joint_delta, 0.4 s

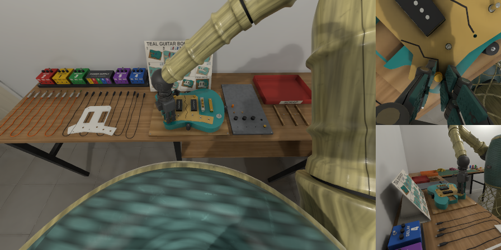R joints 126 1 51 114 -62 -46 139, 544 156 80, 0 0 -100, -77 -64 0, 19. Torso joints 648. Base. Head 7 55. Camera 122 9 636, 57 7 -82, 12 -99 0

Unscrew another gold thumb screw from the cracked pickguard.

R510494492501513510572481 T499 B500500500 E500500
